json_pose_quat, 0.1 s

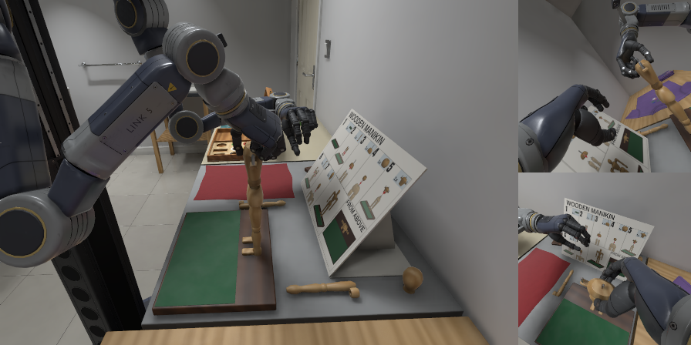R 416 -23 273, -29 39 -87, 93 31 -17, 36, tips 15 22 124, 23 72 125, 7 73 125, -10 43 56, -22 42 51. L 498 131 232, 32 -70 -64, -26 59 -77, 43, tips 15 -18 125, 24 -76 126, 6 -75 125, -10 -41 66, -22 -39 60. Base. Camera 541 -524 491, -20 87 -46, 98 21 -3
{"right": {"position": [0.416, -0.023, 0.273], "rotation": [0.242, -0.582, -0.773, -0.073], "gripper": 0.036, "thumb": [0.015, 0.022, 0.124], "index": [0.023, 0.072, 0.125], "middle": [0.007, 0.073, 0.125], "ring": [-0.010, 0.043, 0.056], "little": [-0.022, 0.042, 0.051]}, "left": {"position": [0.498, 0.131, 0.232], "rotation": [0.090, -0.190, 0.886, -0.413], "gripper": 0.043, "thumb": [0.015, -0.018, 0.125], "index": [0.024, -0.076, 0.126], "middle": [0.006, -0.075, 0.125], "ring": [-0.010, -0.041, 0.066], "little": [-0.022, -0.039, 0.060]}, "base": [0.000, 0.000, 0.000]}

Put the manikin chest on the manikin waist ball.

{"right": {"rotation": [0.241, -0.582, -0.773, -0.072], "gripper": 0.021, "thumb": [0.016, 0.032, 0.123], "index": [0.023, 0.067, 0.125], "middle": [0.007, 0.068, 0.124], "ring": [-0.010, 0.044, 0.056], "little": [-0.021, 0.042, 0.051]}, "left": {"gripper": 0.041, "thumb": [0.015, -0.020, 0.125], "index": [0.024, -0.073, 0.126], "middle": [0.006, -0.073, 0.125], "little": [-0.021, -0.039, 0.060]}}
